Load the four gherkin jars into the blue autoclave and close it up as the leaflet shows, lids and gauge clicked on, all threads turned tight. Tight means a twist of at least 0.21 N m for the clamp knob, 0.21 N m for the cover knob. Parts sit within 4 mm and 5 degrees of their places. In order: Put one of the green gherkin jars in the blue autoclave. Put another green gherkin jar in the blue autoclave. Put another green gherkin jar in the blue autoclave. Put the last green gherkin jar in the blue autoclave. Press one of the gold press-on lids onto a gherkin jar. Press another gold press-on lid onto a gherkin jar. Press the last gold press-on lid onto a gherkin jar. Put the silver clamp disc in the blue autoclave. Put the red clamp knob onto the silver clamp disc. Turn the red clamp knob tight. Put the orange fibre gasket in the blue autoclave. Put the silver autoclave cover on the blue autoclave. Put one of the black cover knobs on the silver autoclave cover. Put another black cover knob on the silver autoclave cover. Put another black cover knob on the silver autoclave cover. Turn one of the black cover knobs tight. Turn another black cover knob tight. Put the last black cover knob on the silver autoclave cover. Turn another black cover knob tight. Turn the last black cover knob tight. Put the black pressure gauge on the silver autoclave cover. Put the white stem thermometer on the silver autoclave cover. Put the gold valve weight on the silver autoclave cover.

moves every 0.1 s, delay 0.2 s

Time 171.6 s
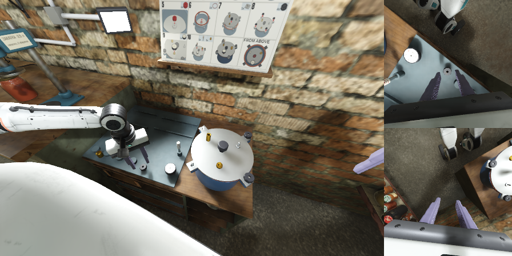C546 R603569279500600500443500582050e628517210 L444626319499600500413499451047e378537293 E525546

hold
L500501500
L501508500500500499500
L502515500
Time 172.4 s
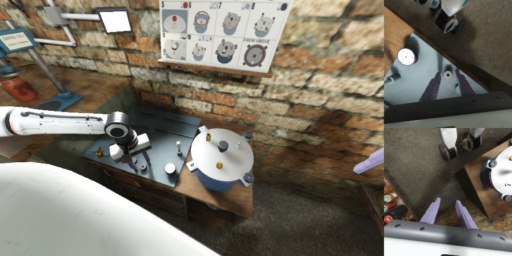C546 R603569279500600500443500582050e628517210 L445633319500600500413500451047e379538294 E525546

hold
hold
L500500500
hold
hold
L500500500500500500469
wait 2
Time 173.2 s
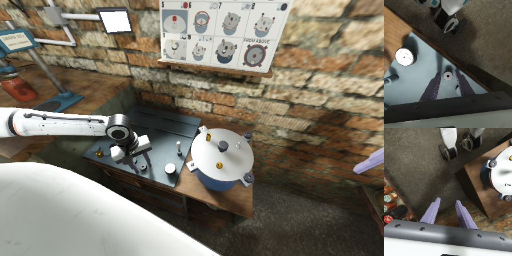C546 R603569279500600500443500582050e628517210 L445634319501600500413500451047e379539294 E525546

hold
hold
hold
R499495502500499500491 L500493500
R496486504500498500500 L500480500
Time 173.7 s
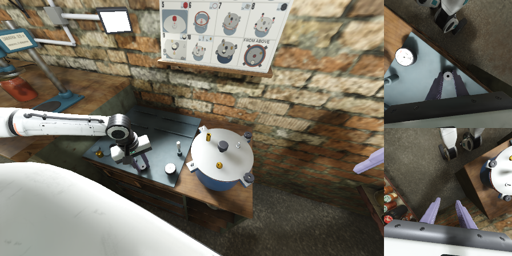C546 R603569279500600500443500582050e628517210 L445634319501600500413500451029e379539294 E525546

R489487512500493500500 L504467499
R480499524500486500500 L510460497500501500500
R473511535500481500500 L523460494500502500500e508496513
R467517542500477500500 L539465490499503500500e522499530
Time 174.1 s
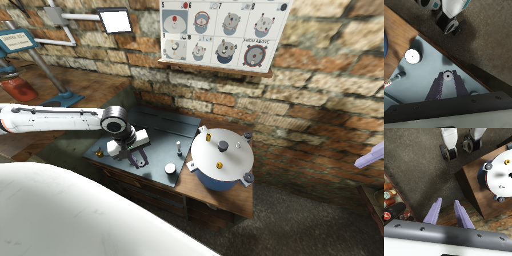C546 R600565283500600500437500578041e627515213 L446624319501600500413501451029e378537293 E525546

R464519545500475500500 L549469488499503501500e534499543
R463520546500475500500 L552470486500503500500e541496544
R463519546501475500500 L552469486500504500500
R463519546501475500500 L552470486500504500500
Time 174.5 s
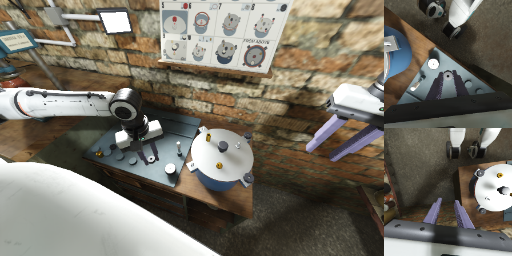C546 R586573301500600499414501552041e621514233 L463609314500600500411500455029e386536304 E525546

R464519547501474500500 L552470487499503499500
R464519547501474501500 L551470487499503499500
R465518543501476501500 L546474488500504499500
R470519538501479500500 L538482490
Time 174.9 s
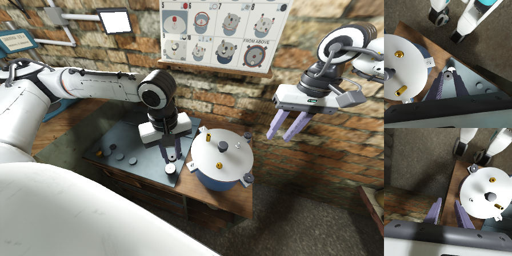C546 R567582324500600499401500511041e603519258 L488594308500600500408500460029e415532323 E525546

R478518528502485500500 L525494493500502499500
R488517516502492500500 L513506497
R497512507 L506510499
R500508502 L502508500
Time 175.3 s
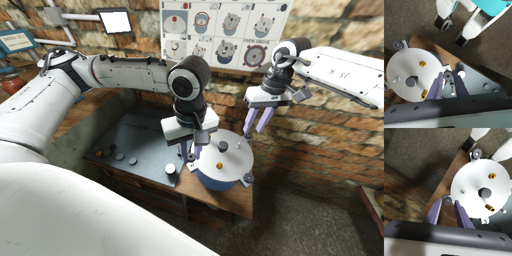C546 R558589335500600499401500488041e591523267 L500590304500600500407500463029e428529327 E525546

L500504500
R500501500500500500500 L499502500
hold
L500500500
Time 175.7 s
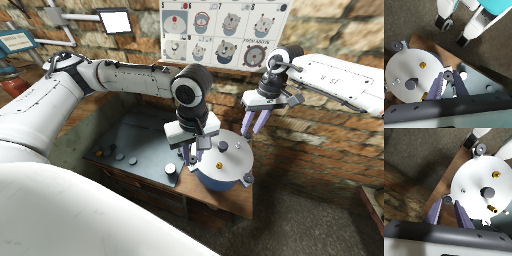C546 R557592336500600500401500487041e590525268 L501593304501600501407501463029e429531327 E525546

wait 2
R501501500 L500500500
R501504500 L500502500
R501506500 L500503500499500501500
R500506500 L499503501e499497500
R500506500 L499504501e498499500
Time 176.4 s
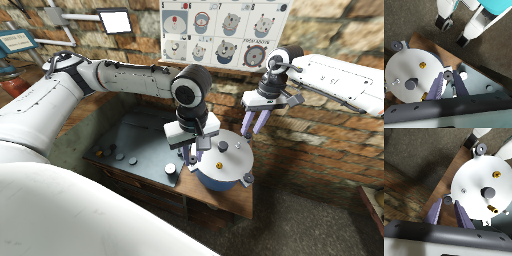C546 R558593336500600500401500487041e590526268 L501593305501600501407501464029e429531327 E525546

R500506500 L500505500e500503500
R500505500 L500506499e501502500
R500505500e499499501 L500506500
R500505500 L500505500
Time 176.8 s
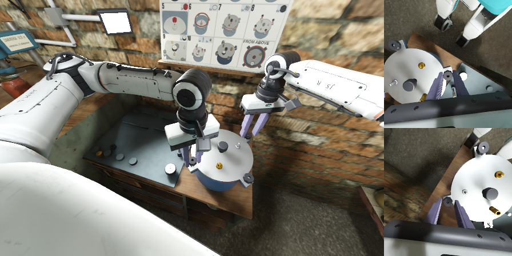C546 R558596336500600500401500487041e590527268 L501595305500600500407500464029e429532327 E525546

R500505500 L500506500
R500506500 L500506500
R500504501 L500504500
hold
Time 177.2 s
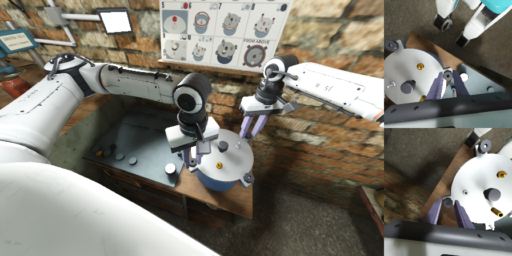C546 R558598336500600500401500487041e590527268 L501598305500600500407500464029e429533327 E525546

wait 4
L499501501
hold
hold
R500500500500500500475
hold
hold
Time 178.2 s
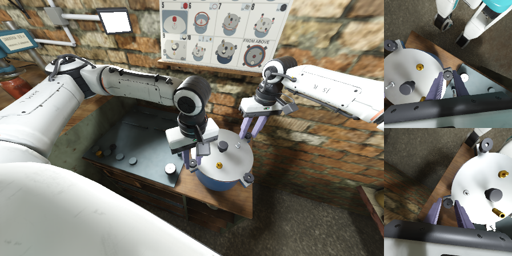C546 R558599336500600500401500487041e590528268 L501598305500600500407500464029e429533327 E525546

hold
hold
hold
R500500500500507500500 L499501501500506500500
R500500500500528500500 L498501501500526500500
